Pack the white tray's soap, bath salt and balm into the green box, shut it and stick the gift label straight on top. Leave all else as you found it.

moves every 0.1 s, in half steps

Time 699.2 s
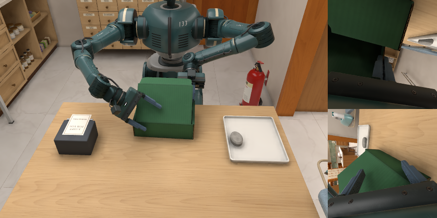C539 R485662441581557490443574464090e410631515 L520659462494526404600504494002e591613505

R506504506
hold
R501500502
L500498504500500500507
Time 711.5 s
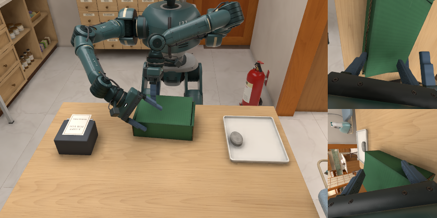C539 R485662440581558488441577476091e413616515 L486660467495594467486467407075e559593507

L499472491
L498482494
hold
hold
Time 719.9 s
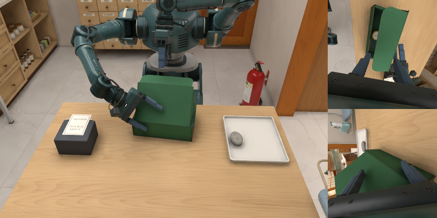C539 R485662440581558488441577476090e413616515 L494628473493594466482465408057e568581516

L485506448500500500500e470512486
L493504474
L499504491
hold
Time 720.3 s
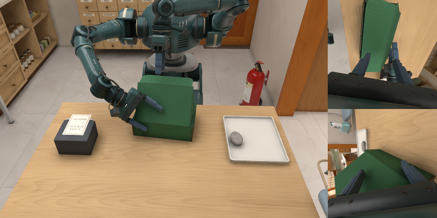C539 R485662440581558488441577476090e413616515 L492629466493594467482466408057e564583514

hold
L501522502
L500544504
L501550509
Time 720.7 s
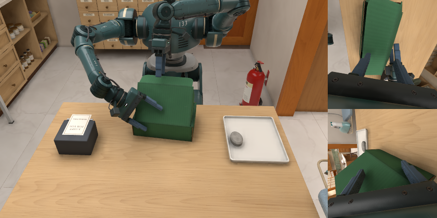C539 R485662440581558488441577476090e413616515 L492634466493594466482465408057e565584513

L502544511
L503540512
L502536511
L500536504
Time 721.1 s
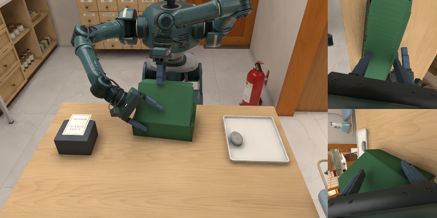C539 R485662440581558488441577476090e413616515 L492643469493594466482465408057e567586512

L501536497
L499538491
L498536489
L497536485
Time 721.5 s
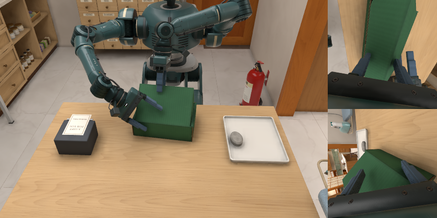C539 R485662440581558488441577476090e413616515 L492651468493594466482466408058e566589510

L496536483
L496536483
L497534485e490510492
L500532496
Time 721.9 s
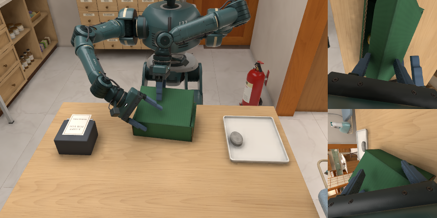C539 R485662440581558488441577476090e413616515 L491658465493594467482466408058e565592507

L502528506500500500497
L502518506500500500508
hold
L500504500502500499490
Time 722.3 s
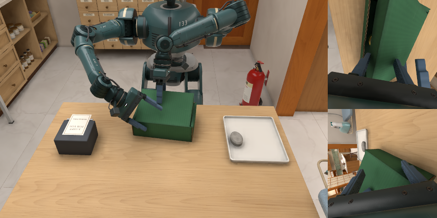C539 R485662440581558488441577476090e413616515 L492662465493594466482465408058e565592507

L500504500502500499509
hold
hold
hold
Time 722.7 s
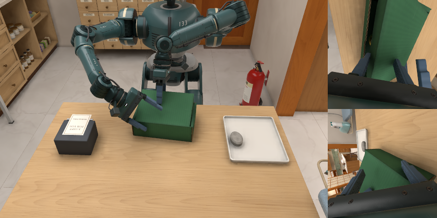C539 R485662440581558488441577476090e413616515 L491662466494594466482465408057e565593507

hold
R480486494 L500506504513500499509
R455470489500502500460 L501510509528502496517
R431454492498506497460 L500512512542502492500
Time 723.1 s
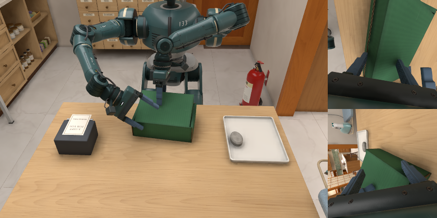C539 R480659439581558487441577477090e412615515 L492663466495597476481475405074e564595506

R419444500497510495460 L501514516550502489500
R418444498491526489460 L501516516544500491500
R426448496484544482464 L500516512534500494500
R427450497481552479500e417484582 L500516507519502497500
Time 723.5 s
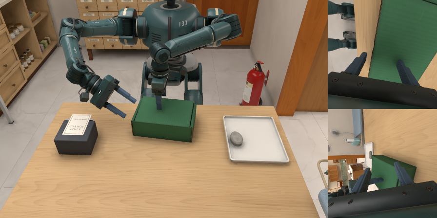C539 R463647438581549467444581482054e396611527 L492666469501600507481507402075e557604502

R426450496480552480500 L499516503
R424450497481552481500 L499512503502500499500
R422450498481552479500
R422450498481552479500
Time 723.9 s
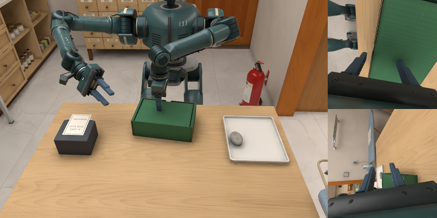C539 R446636438566530431452587491036e383610545 L492667469502600509480509402075e556605501

R421454499481552479500
R426462503481552479500
R430476509483552480500
R434498526489544476500e476530544
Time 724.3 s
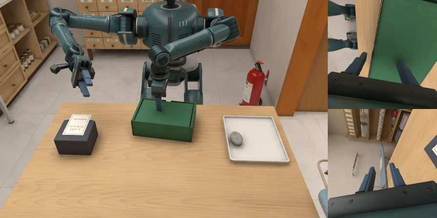C539 R429628439536510407464593496036e377611557 L492667469502600509480509402075e556605501

R438526540499536472500e469558551
R454560554508524471500e471572554
R472584563513514472500e476572558
R481590567513508472500e484554560
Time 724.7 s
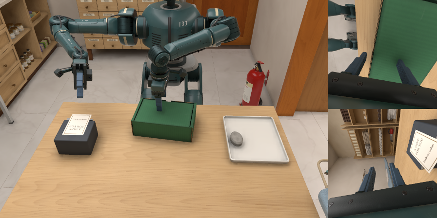C539 R419640451519508402485599506036e371625569 L492667469502600509480509402075e556605501

R485588562513506475500
R493568548510504482500
R495548532507504486500
R498526516
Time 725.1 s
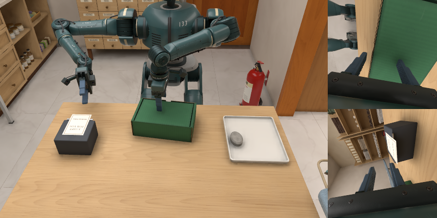C539 R417655462517513402500599513036e369632578 L492667469502600508480509402075e556605501

hold
hold
hold
hold
R496520486493500500493 L499488503
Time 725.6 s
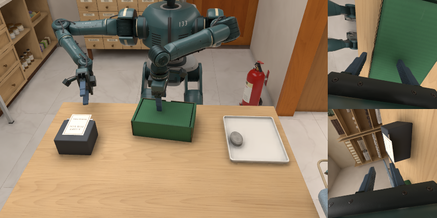C539 R417656463517513402501599514036e369632579 L492667469502600508480509402075e556605501

R494538475484500501485 L500468500
R494542468482498502500 L501452476500500500500
R497534462484498501500 L503448446494502502500
R498524456490500499500 L505454423489502502500
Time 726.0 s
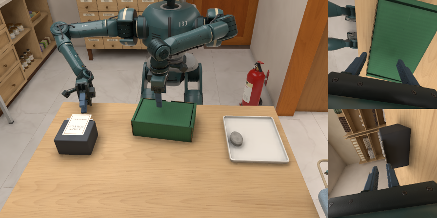C539 R415664456517502401500600502021e371633568 L492658463502600507480508402075e553603502

R499510458 L506464413489500502500
R498500471 L506474427491500501500
R498500489500500500500 L504482447491502501500
L502490470
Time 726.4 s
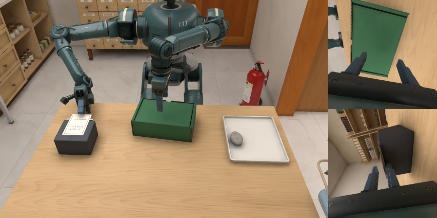C539 R415665449517500401500600500021e372633562 L493652448500600501479501402075e543606503

L500496488
hold
R500500500500500500480
hold
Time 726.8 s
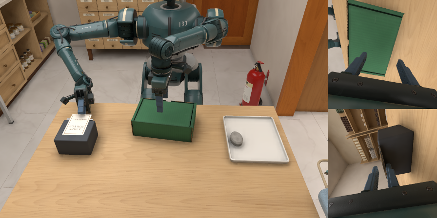C539 R415665449517500401500600500015e372633562 L493651446500600500479500402075e541607503

hold
hold
hold
hold
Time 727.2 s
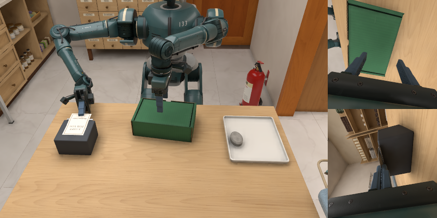C539 R415665449517500401500600500000e372633562 L493651446500600500479500402075e541607503

hold
hold
R500482507 L500500500500500500460
R501460513 L500500500500500500460
R502444522 L500500500500500500460
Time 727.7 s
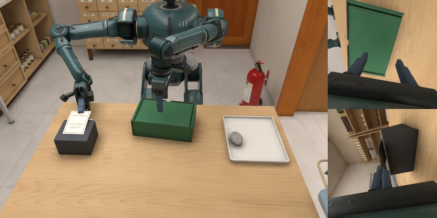C539 R415661451517500401500600500000e371633565 L493651446500600500479500402065e541607503

R512442526 L500500500500500500460
R552456529500506500500 L500500500500500500460
R595476529500510500500 L502500499500500500460
R616494528501512502500 L502500499500500500462
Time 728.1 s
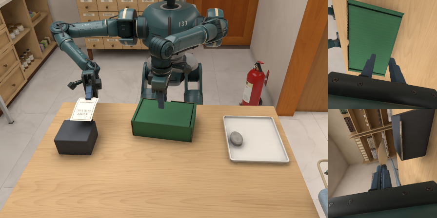C539 R426652457513500401500600500000e371630565 L493651446500600500479500402029e541607503

R619502526500512500500
R619502523500512500500e555490374
R619502518500512500500e574488364
R612502511e584498379
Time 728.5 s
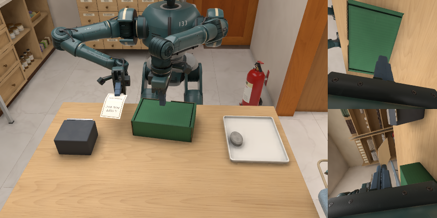C539 R453652462504500400500600500000e383628539 L493651446500600500479500402000e541606503

R607504507e589506398
R605504504e593514412
R606500503e599516422
R605502501e601512432
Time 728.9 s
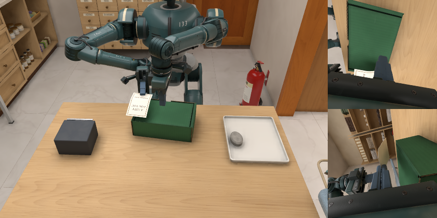C539 R477653463503500400500600500000e404631518 L493651446500600500479500402000e541607503

R602504499e602514444
R584502501e585514462 L500502500
R560502501e561510477
R532500501
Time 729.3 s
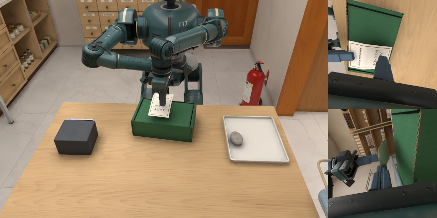C539 R496654463503500400500600500000e422633509 L493651446500600500479500402000e541607503

R510500501
hold
hold
R500506500504500500500
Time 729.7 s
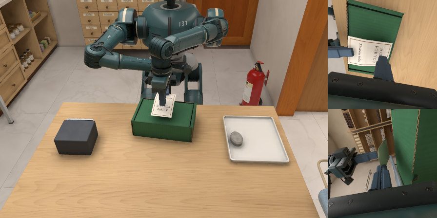C539 R497654463503501400500600501000e423634509 L493651446500600500479500402000e541607503

R501512502512500497500
R502518503521500496500
R500524504526500495500
R500524504526500495500
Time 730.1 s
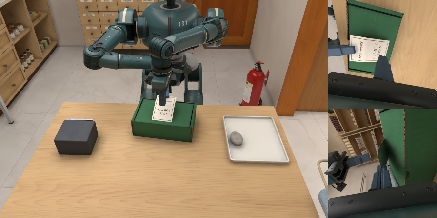C539 R497658464503517401503599517000e422635509 L493651446500600500479500402000e541607503

R503522505525500494500 L500504500
R503518505521502496500 L500524500
R501512502515502497500 L500544500
R500506500 L501556502
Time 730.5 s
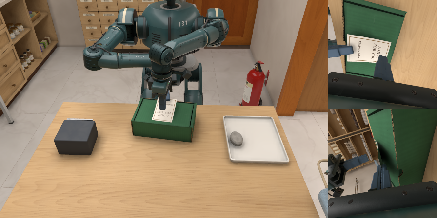C539 R498661464503530405507595530000e422636509 L493658446500600500479500402000e543608502

R500502500 L501556502
L500544500
L500530500
L498522501
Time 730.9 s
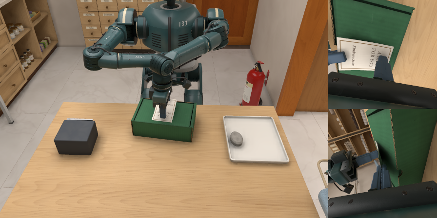C539 R498662465503530405507595530000e422637509 L494667446500600500479500402000e546612500

L500520500
L500512500
hold
hold
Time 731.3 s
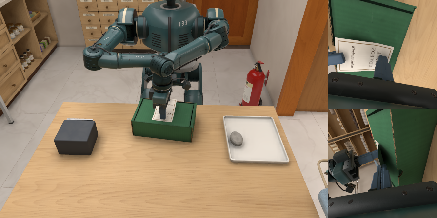C539 R498662465503530405507595530000e422637509 L493667446500600499479499402000e546612500

R500500500500500500514
hold
hold
hold
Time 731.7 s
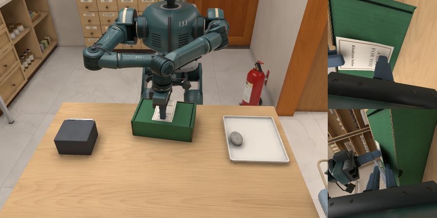C539 R498662464503530405507595530014e422637509 L493667446500600499479499402000e546612500

R499496513
R498490534e503488498
R497484547 Le498498501
R498484549
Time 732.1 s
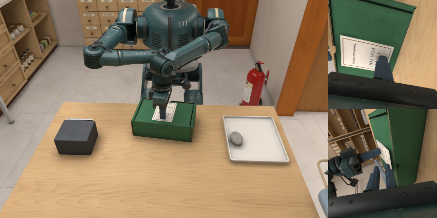C539 R497659473504530405507595530014e422635509 L493667446500600499479499402000e546612500

R497490535 L500506500
R498496516 L500496500
L504488514
L509486540
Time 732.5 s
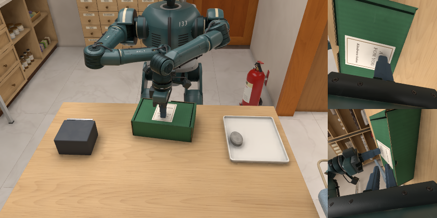C539 R497658476503530405507595530014e423634509 L494666449500600500479500402000e547610500

L510494548
L507506536
L505514518
L503518508
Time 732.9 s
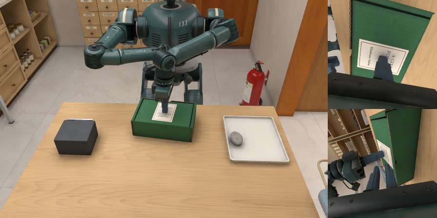C539 R497658476503530405507595530014e423634509 L496668455500600500479500402000e556607501

L499514503
hold
L500504500
L500494500
L503488515
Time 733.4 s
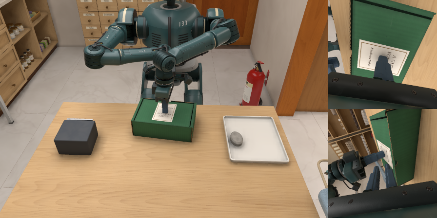C539 R497658476503530405507595530014e423634509 L496667456500600500479500402000e556607501

R500500500 L507486541
L510494548
L508508535
L505516518
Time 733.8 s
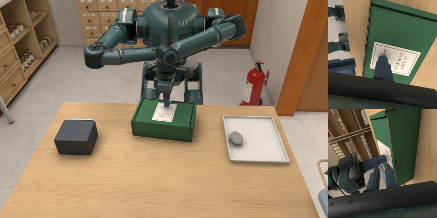C539 R497658476503530405507595530014e423634509 L497666464500600500479500402000e562603502

L503518508
L501512502
L500508500
hold
hold
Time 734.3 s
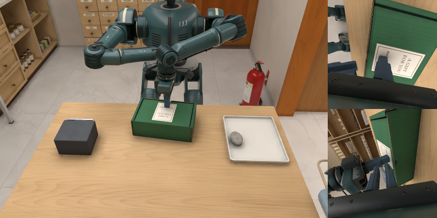C539 R497658476503530405507595530014e423634509 L498668465500600499479499402000e563604502

R502478499500500500526 L500484500e496488505
R502452499 L504458500502500499540e498476511
R500432500 L519430497500500500540
R498424501 L541418493500500500540
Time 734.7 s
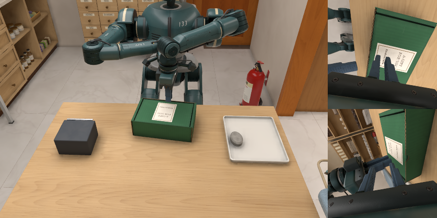C539 R497647476504530405507595530040e423630509 L501657464500600500479500402017e564599504

R500434500 L558422486500500500540
R500454500 L567434485500500500539
R499476498 L556452488
L538468492
